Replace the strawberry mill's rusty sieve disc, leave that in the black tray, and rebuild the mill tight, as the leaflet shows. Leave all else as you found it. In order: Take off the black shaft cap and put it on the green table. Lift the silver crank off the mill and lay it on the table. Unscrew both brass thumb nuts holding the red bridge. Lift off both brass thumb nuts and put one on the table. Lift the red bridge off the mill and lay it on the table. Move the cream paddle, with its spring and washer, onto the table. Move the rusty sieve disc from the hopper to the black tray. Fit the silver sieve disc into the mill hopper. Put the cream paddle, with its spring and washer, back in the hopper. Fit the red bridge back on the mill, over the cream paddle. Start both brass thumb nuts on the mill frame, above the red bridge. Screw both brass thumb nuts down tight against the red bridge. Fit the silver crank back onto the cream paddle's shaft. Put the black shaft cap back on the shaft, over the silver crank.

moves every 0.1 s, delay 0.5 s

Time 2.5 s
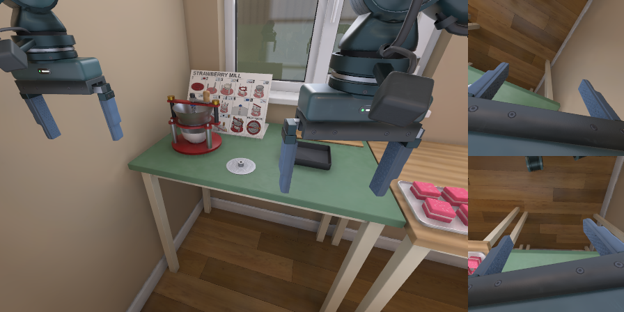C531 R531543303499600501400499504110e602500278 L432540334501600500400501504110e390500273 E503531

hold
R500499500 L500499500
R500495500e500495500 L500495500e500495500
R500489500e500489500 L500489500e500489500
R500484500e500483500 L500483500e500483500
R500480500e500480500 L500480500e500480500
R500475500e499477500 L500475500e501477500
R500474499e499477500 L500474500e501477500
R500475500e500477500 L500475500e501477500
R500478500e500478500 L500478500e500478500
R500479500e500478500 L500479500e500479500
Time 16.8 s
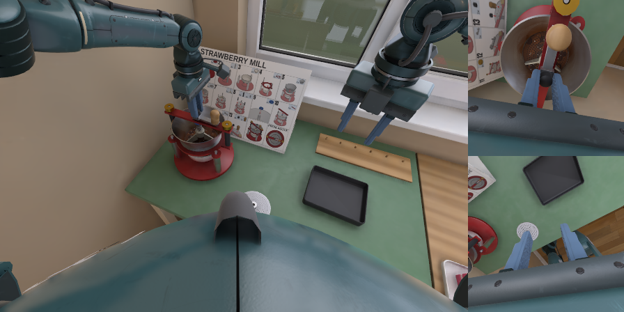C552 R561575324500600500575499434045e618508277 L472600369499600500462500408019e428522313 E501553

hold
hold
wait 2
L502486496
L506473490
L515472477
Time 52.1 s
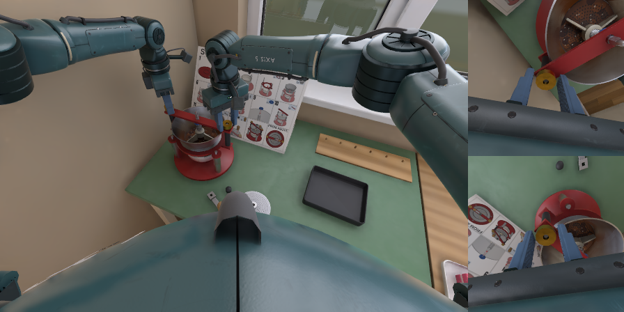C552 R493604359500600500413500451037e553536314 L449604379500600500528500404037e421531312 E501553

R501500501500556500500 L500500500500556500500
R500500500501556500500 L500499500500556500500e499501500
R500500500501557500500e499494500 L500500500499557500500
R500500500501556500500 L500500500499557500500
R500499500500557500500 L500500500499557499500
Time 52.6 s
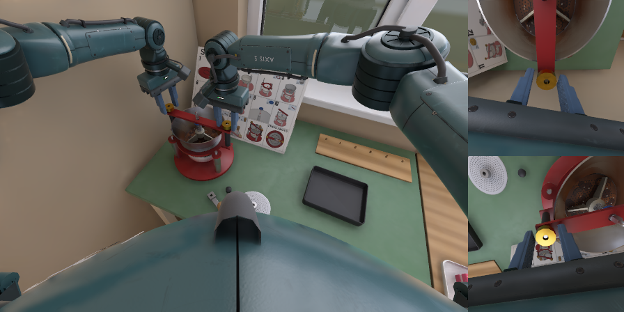C552 R493604359500600500413500549037e552535314 L449604379500600500433500426037e420533312 E501553

R500500500500556500500 L500501500499556499500e499502500
R500500500500556500500 L500500500500556500500
R500500500501556500500 L500499500500556500500
R500500500501556500500 L500500500499556500500e500501500
R500500500500557500500 L500500500499557500500
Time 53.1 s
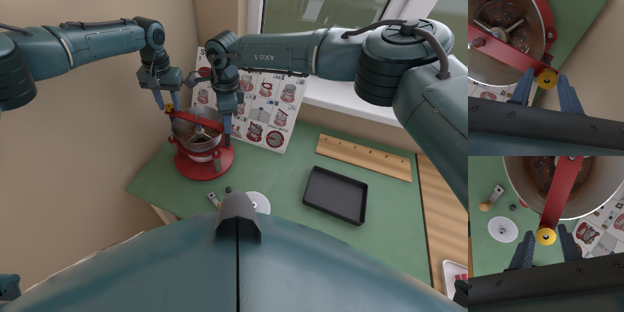C552 R493604359500600500507500600037e552533314 L449604379500600500405500530037e419535312 E501553

R500500500500552500500 L500500500500552500500
R500500500500533499500 L500500500500533500500
R500500500500513499500 L500501500500513500500
R500500500
R500500500500500500484 L500500500500500500484
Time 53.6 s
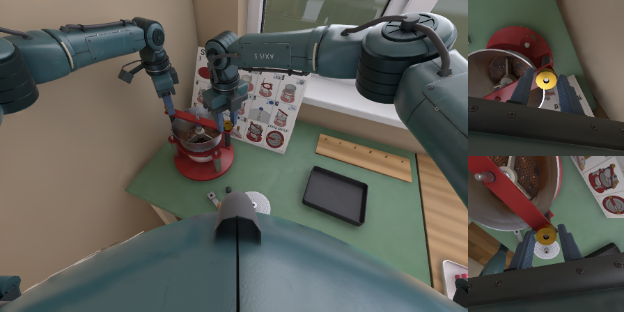C552 R493604359500600500584500554037e551532314 L449604379500600500466500594037e419535312 E501553

hold
hold
hold
R500500500500496500500 L500500500500496500500
R500500500500477500493 L500500500500477500500e501496501
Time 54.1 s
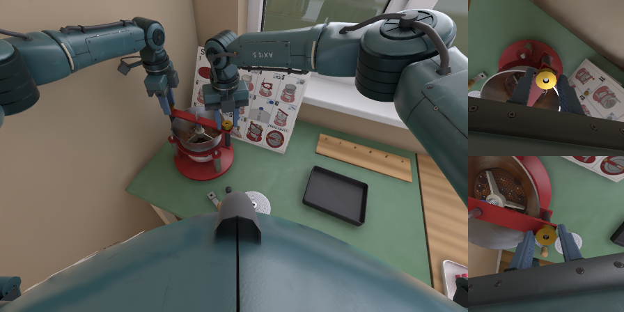C552 R493604359500600500599500517033e551531314 L449604379500600500506500600037e419536311 E501553

R500500500500456500504 L500500500500456500490
R500500500499446501500 L500500500501446500500
R500500500499444500500 L500500500501444500500
R500500500499444500500 L500500500501444500500
R500500500499443501500e500500500 L500500500501443501500e501495501
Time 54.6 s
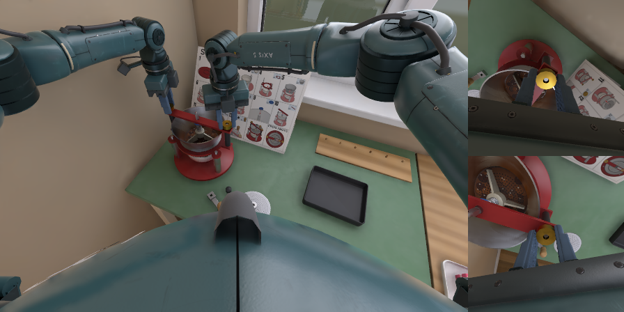C552 R493604359500600500597500523027e551531314 L449604379500600500500500600029e419536311 E501553

R500500500499444500500 L500500500501443501500
R500500500499443500500 L500500500501443501500
R500500500499443500500e499503500 L500500500500444501500e501496500
R500500500499443500500 L501500500500444501500
R500500500499445500500 L501500499500444501500
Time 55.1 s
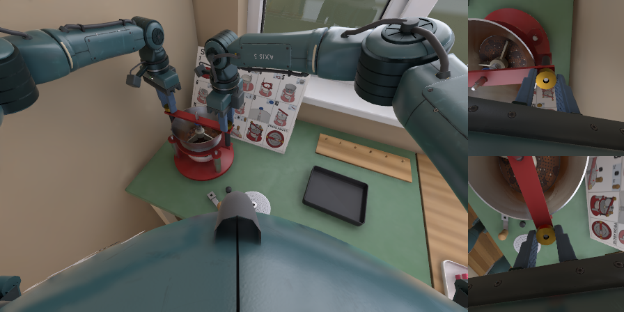C552 R493604359500600501526499597027e552533314 L449604379500600500412501547029e419535311 E501553

R500500500498444500500 L501500499500443501500e502495500
R500500500498444500500 L501500500500444501500
R500500500499443500500 L501500500500444501500
R500500500499443500500 L501500500500444501500
R500500500499443499500 L501500500500444501500e504494501
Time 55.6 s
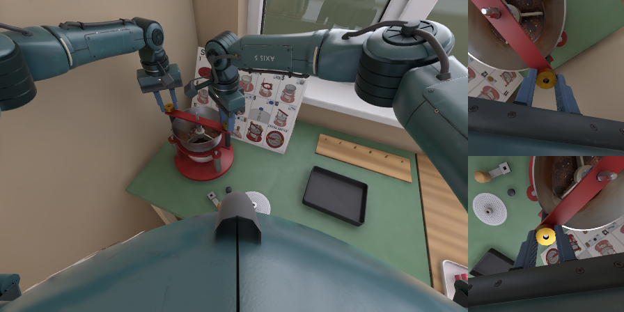C552 R493604359500600501438499579027e552533315 L449605379501600500409501458029e419534312 E501553

R500500500500444499500 L501500500500443501500
R500500500500448500500 L501500500500447501500
R500500500499467500500 L501500500500467501500
R500500500500486500500 L501500500500487500500
hold
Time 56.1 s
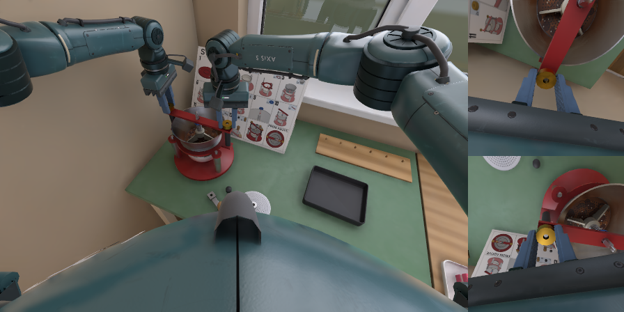C552 R493604359500600500401500488027e553535315 L449604379500600500489500401029e420532312 E501553

hold
R500500500500500500510 L501500500500500500510
L501500500500500500508
hold
hold
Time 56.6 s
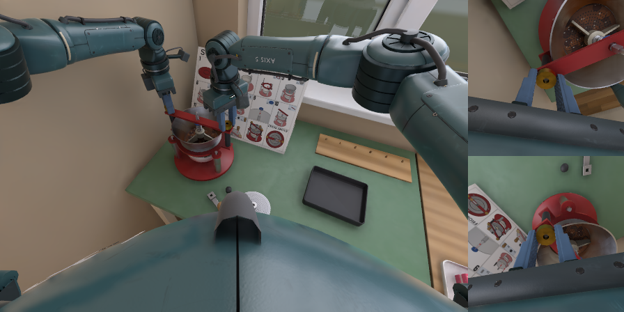C552 R493604359500600500426500433027e553536315 L449604379500600500548500413029e420531312 E501553

R500500500500504500500 L500500501500504500500
R500500500500523500500 L500500501500523500500
R500500500500544500500 L500500500500544500500
R500500500500555500500 L499500500500555500500e498502500
R500500500500557500500 L499500500499556499500
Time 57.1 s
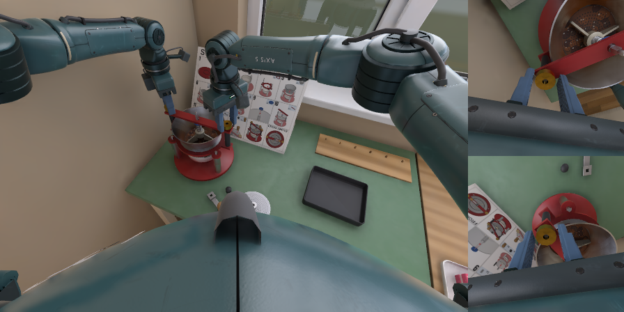C552 R493604359500600500426500433037e553536314 L449604379500600500548500413037e420531312 E501553

R500500500500556500500 L500500500499556499500
R500500500501556499500 L500500500499556500500e500501499
R500500500501556499500e498495500 L500500500500557500500
R500500500500556500500 L500499500500556500500
R500500500500556500500 L500500500499556499500
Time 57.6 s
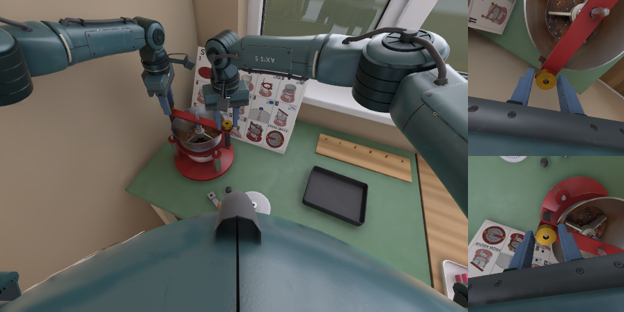C552 R493604359500600500400500500037e553536314 L449604379500600500477500403037e420532312 E501553

R500501500501557500500 L500501500499556500500
R500499501501557500500 L500501500499556500500
R500499500501556500500 L500500500500556500500
R500500500501556500500e499494499 L500500500500557500500e499499500
R500500500500556500500 L500500500499556500500
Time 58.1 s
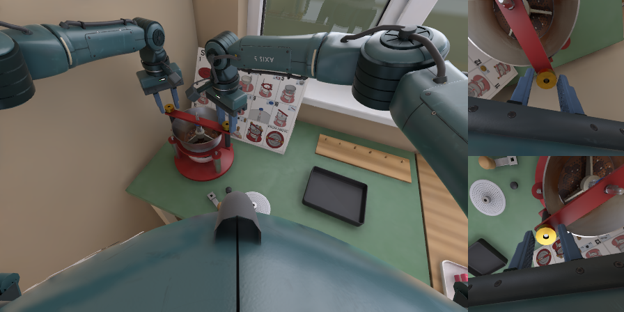C552 R493605359500600500448501585037e552535314 L449605379500600500405500469037e419534312 E501553

R500500500500556500500 L501499500499556499500
R500500500500556500500 L501499500499556499500e499501500
R500500500501556500500 L500500500500556500500
R500500500501553500500 L500500500500553500500
R500500500500534500500 L500501500499534500500
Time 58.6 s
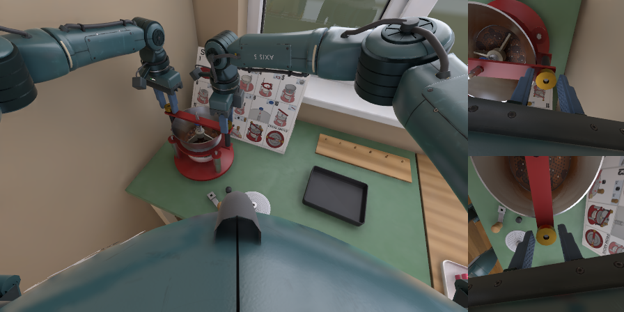C552 R493604359500600500537500593037e552532314 L449604379500600500418500557037e419534311 E501553

R500500500500513500500 L500501500500513500500
L500500500
R500500500500500500484 L499500500500500500484
hold
hold
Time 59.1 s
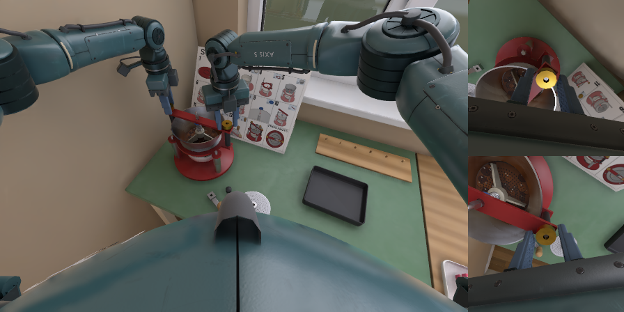C552 R493604359500600500597500522037e551531314 L449604379500600500500500600037e419536311 E501553

hold
R500500500500496500500 L501500500500496500500
R500500500500477500491 L501500500500477500492e500495500
R500500500499456500500 L501500500501457500500
R500500500499446500500 L500500500501446501500
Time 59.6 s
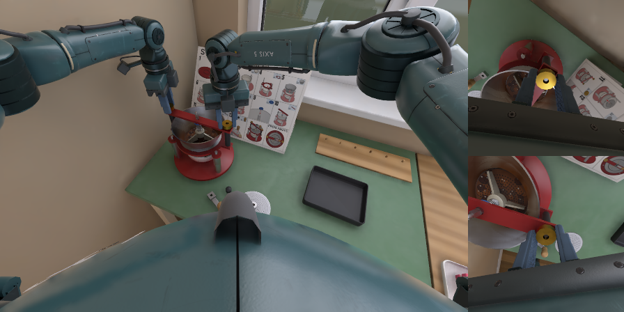C552 R493604359500600500599500517029e551530314 L449604379500600500505500600029e419536311 E501553

R500500500500444500500 L500500500500444500504
R500500500500444500500e501502500 L500500500501444500500e501496500
R500500500499443500500 L500500500501443501500
R500500500499444500500 L500500500501444501500
R500500500499444500500e499503500 L500500500501444501500e501497500
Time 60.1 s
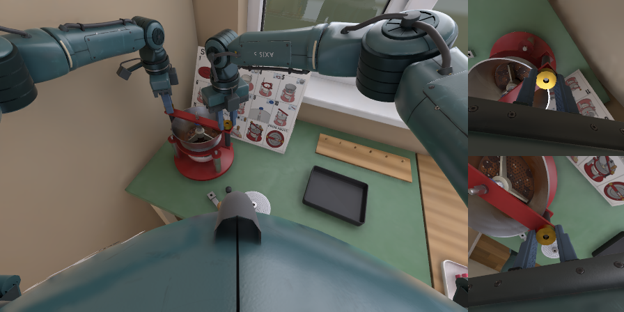C552 R493604359500600500583500556029e551531314 L449604379500600500464500593027e419535311 E501553

R500500500499443500500 L500500499501443501500
R500500500499444500500 L501500499501444501500
R500500500499443500500 L501500499500443501500e502497500
R500500500499443500500 L501500499500443500500
R500500500499444500500 L501500499500444500500
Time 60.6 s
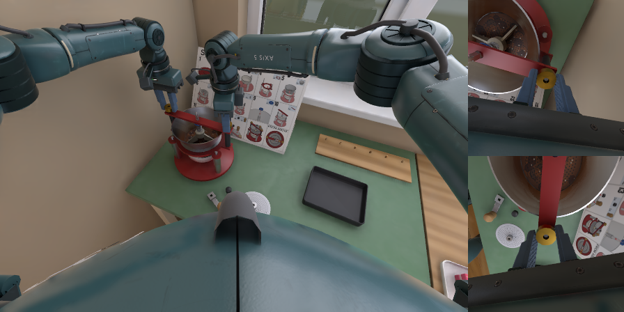C552 R493604359500600501495499600029e552533314 L449605379500600500402500518027e419535312 E501553

R500500500499444500500 L501500500500444501500e503496500
R500500500499444500500 L501500500501444501500
R500500500499443499500 L501500500501443501500
R500500500499443499500 L501500500501444500500e501495500
R500500500500447500500 L501500500501448500500
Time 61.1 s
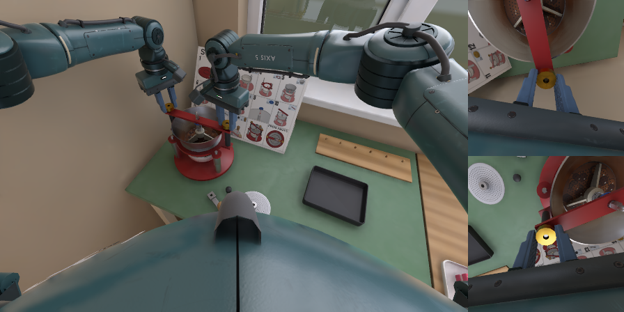C552 R493604359500600501412499548029e553534314 L449604379500600500434500425027e419533312 E501553

R500500500500467500500 L501500500500467500500
R499500500500487500500 L501500500500487500500
hold
hold
R500500500500500500510 L501500501500500500510
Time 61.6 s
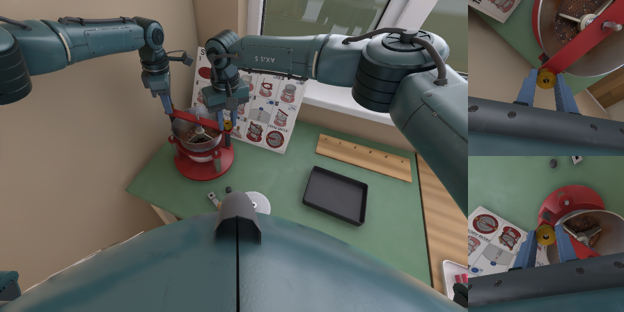C552 R494604359500600500414500450028e553536315 L449604379500600500529500404027e420531312 E501553

R500500500500500500508
L500500500
hold
R500500500500504500500 L500499500501504500500
R500500500500523500500 L500499500500523500500
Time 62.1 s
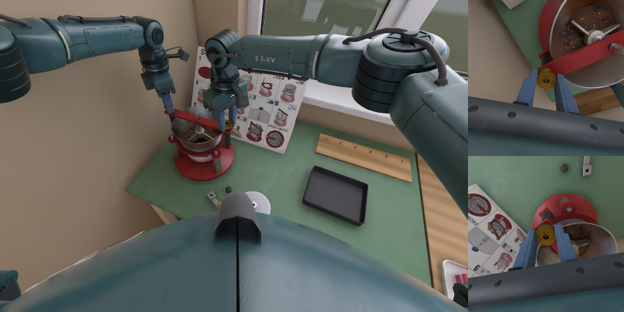C552 R493604359500600500426500433029e553536315 L449604379500600499548499412032e420531312 E501553

R500500500500544500500 L500500500500544500500
R500500500500554500500 L500501500499554500500e500502499
R500500500501556500500 L500501500499556500500
R500500500501557500500e499495501 L500500501499556500500
R500500500500556500500 L499500500499556499500
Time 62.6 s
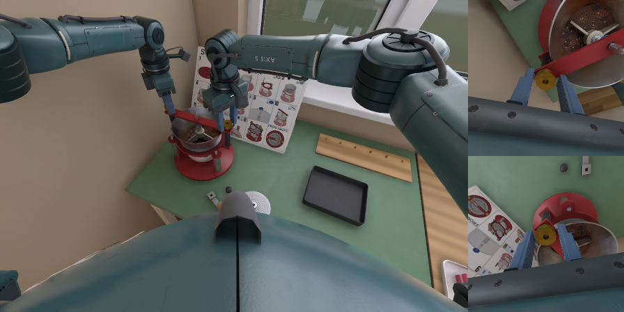C552 R493604359500600500422500438036e553536314 L449604379500600500543500410037e420531312 E501553

R500500500500556500500 L500500500500557499500
R500501500500557500500 L500500500500557500500e499501500
R500500500501557500500 L500500500499557500500
R500500500501556500500 L500500500499556500500
R500500501500556500500 L500500500499555499500
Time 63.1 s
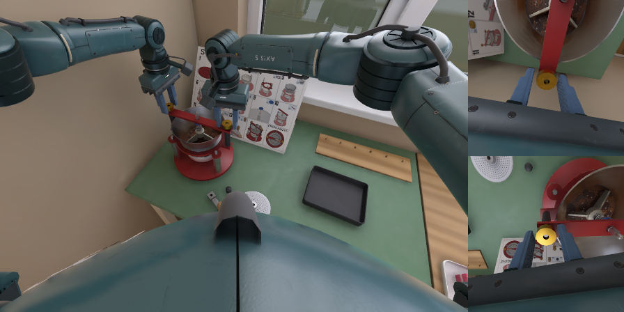C552 R493604359500600500408500540036e552535314 L449604379500600499441499419037e420533312 E501553

R500500501500556500500e499500499 L500500500500556499500e499500500
R500500500500556500500e497494500 L500500500500557500500
R501500499501556500500 L500500500500556500500
R500499500501556499500 L501500500499556500500
R500499500500556500500 L500500500499556500500e500501500
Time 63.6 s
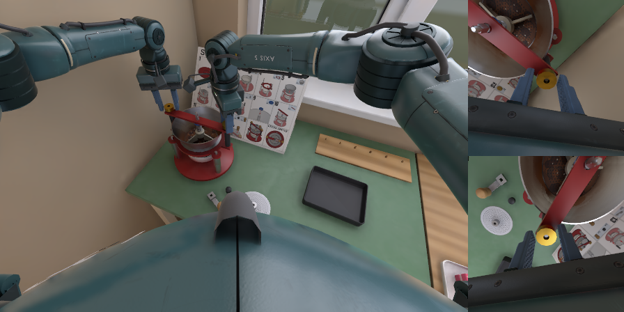C552 R493604359500600500487500599036e552534314 L449604379500600500400500509037e419535312 E501553

R500500500500557500500 L500500500499557500500
R500500500500553500500 L500500500500553500500
R500500500500533500500 L500500500500533500500
R500500500500513500500 L500500500500513500500
hold
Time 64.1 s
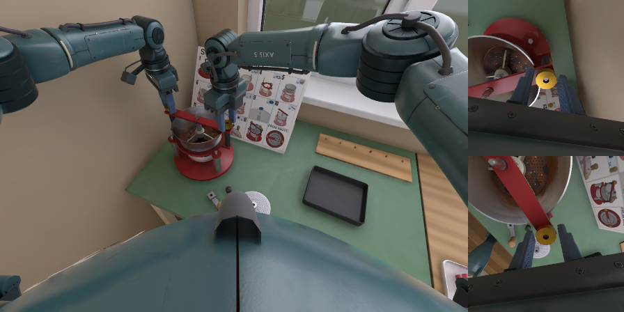C552 R493604359500600500571500571036e551531314 L449604379500600500447500585037e419535311 E501553

R500500500500500500485 L500500500500500500484
hold
hold
hold
R500500500500496500500 L500500500500496500500
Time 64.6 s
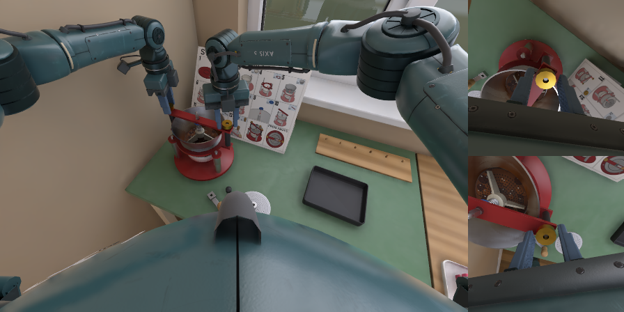C552 R493604359500600500599500517036e551530314 L449604379500600500506500600037e419536311 E501553

R500500500500477500500 L500500500500477500492e500496501
R500500500500456500490 L500500500500456500500
R500500500500446500500 L500500500501446500500
R500500500500444500500e501501500 L500500500501444500500e500497500
R500500500500444500500 L500500500501444500500
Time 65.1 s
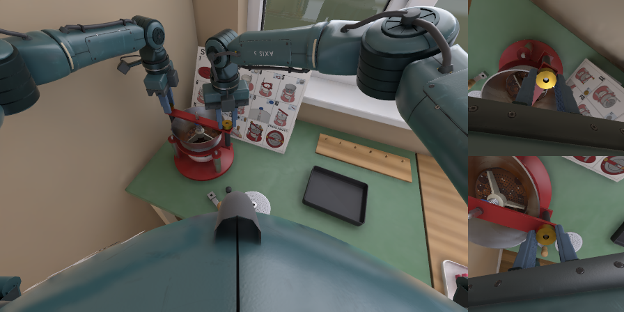C552 R493604359500600500598500517029e551530314 L449604379500600500505500600029e419536311 E501553

R500500500499443500500 L500500500500443501500
R500500500499443500500 L500500500500443501500e502498500
R500500500499443500500 L500500499501443501500
R500500500499444500500 L500500499501444501500
R500500500499444500500 L501500499500444501500e503496500
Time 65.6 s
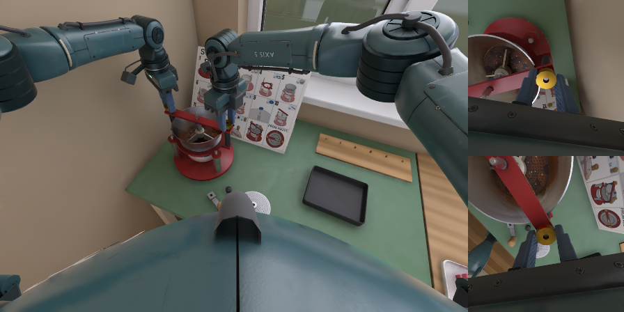C552 R493603359500600500545500589029e551531314 L449603379500600500423500564028e419534311 E501553

R500500500499444500500 L501500499500444500500
R500500500499444500500 L501500499500444500500
R500500500499443500500 L501500499500443500500e502497501
R500500500499443499500 L501500500500444500500
R500500500499444499500 L501500500500444501500
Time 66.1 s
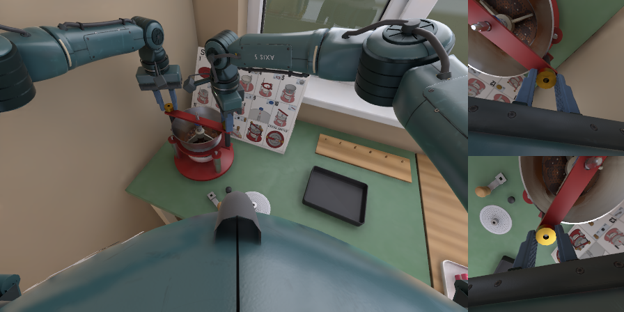C552 R493604359500600501447499585029e552533314 L449604379500600500406500467028e419534312 E501553

R500500500499444499500 L501500500501443501500e502494500
R500500500499443499500 L501500500501443500500
R500500500499447499500 L502500500501447500500
R500500500499466499500 L501500500501466500500
hold
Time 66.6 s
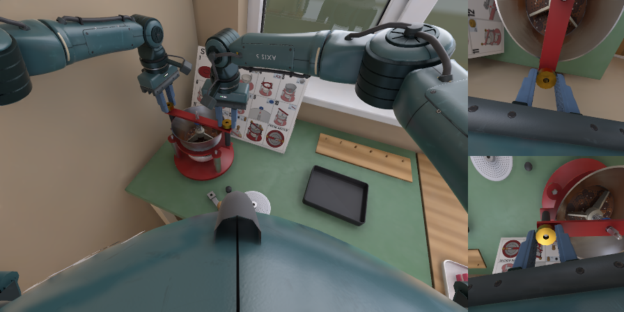C552 R493603359499600501400499509029e553534315 L448603379500600500469500405028e420532312 E501553

R500500500500498500500
hold
hold
R500500500500500500510 L501500501500500500510
R500500500500500500508 L501500501500500500509
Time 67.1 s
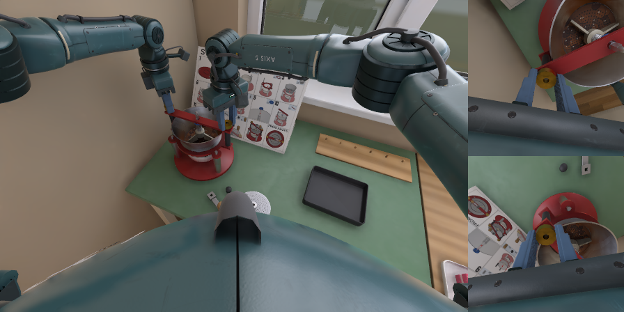C552 R493604359500600500425500434029e553536314 L449604379500600500548500412028e420531312 E501553

hold
L500500500
R500500500500504500500 L500500500500504500500
R500500500501523500500 L500500500500524500500
R500500500501544500500 L500500500500545500500e499501500
R500500500500554500500 L499500500500554500500
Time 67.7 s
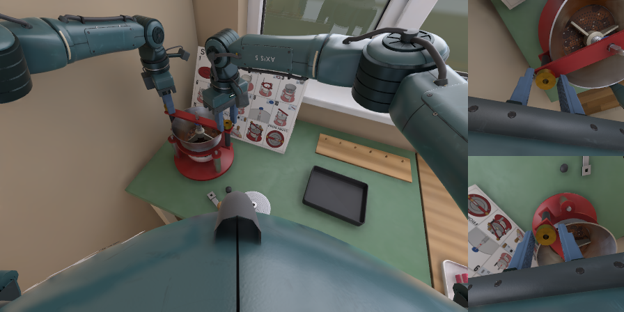C552 R493604359500600500425500434037e553536314 L449604379500600499548499412037e420531312 E501553

R500500500500557500500 L500500500499556499500
R500500500500558500500 L500501500499557499500e500502500
R500500500500557500500 L500501500499557500500
R500500500500557500500 L500499500500558500500
R500500500501557500500e498494500 L500500500500558500500e497503499
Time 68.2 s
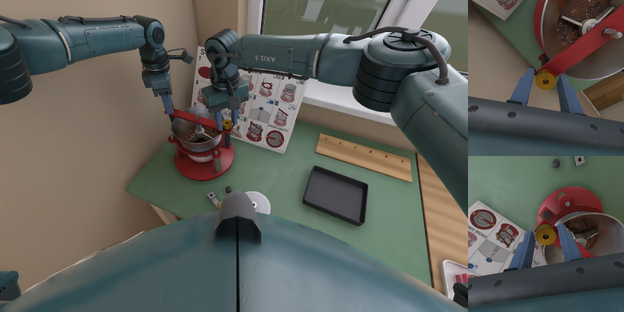C552 R493603359500600501408500461037e553536314 L449604379500600500517500401037e420531312 E501553

R500500500501557499500 L499500500499557500500
R500500500500554500500 L501500500499553500500
R500501500500534500500 L500501500499534500500
R501500500500514500500 L500500500500514500500
hold
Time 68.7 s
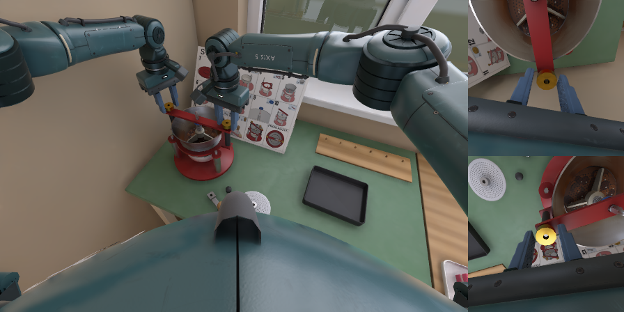C552 R493603359500600500420500559037e552535314 L449603379500600500424500435037e419533312 E501553

R500500500500500500484 L500499500500500500484
hold
hold
hold
R500500500500496500500e500500499 L501500500500496500500e501496500
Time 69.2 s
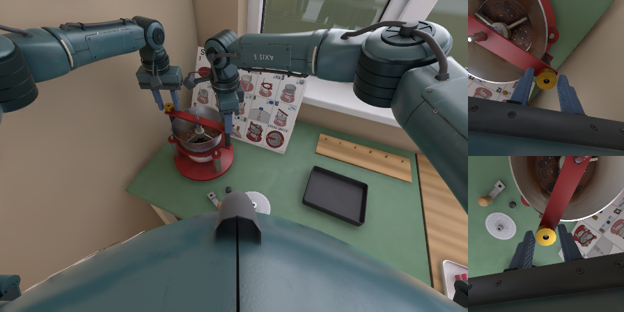C552 R493604359500600500479500598037e552534314 L449604379500600500400500502037e419535311 E501553

R500500500500480500493 L501500500500480500500e501495499
R500500500500463500504 L501500500501463500490
R500500500500454500500 L501500500501455500500
R500500500499452500500 L501500500501452500500
R500500500499452500500 L501500500501452500500e501495500
